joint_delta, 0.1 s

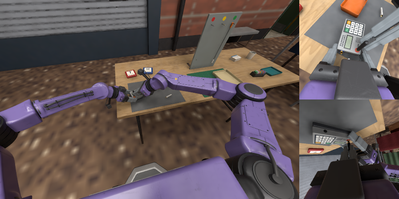R joints 89 48 89 110 72 49 -7, 549 -35 893, 39 61 -69, -84 54 1, 7. L joints 99 35 69 94 -55 -33 -18, 576 -7 845, 26 -69 -67, -94 -35 0, 71. Torso joints 633. Camera 125 -18 1344, 61 -15 -78, -24 -97 0

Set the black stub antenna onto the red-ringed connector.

R497500498501496496503493 L499501501501500501499490
